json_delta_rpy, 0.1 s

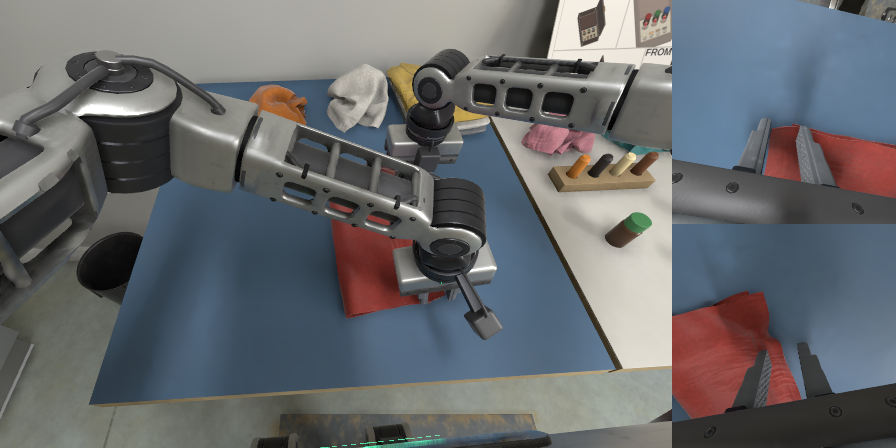R 509 -179 82, 0 2 -100, -2 -100 -2, 30. L 294 -172 82, 3 -20 -98, 1 98 -20, 30. Base. Head -5 55. Camera 112 -6 539, 57 -5 -82, -9 -100 0

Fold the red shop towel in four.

{"right": {"position": {"x": -0.4, "y": -0.8, "z": 9.8}, "rotation": {"roll": -0.6, "pitch": 0.0, "yaw": 0.0}}, "left": {"position": {"x": -0.5, "y": -1.2, "z": 9.6}, "rotation": {"roll": -0.1, "pitch": -0.2, "yaw": 0.1}}}
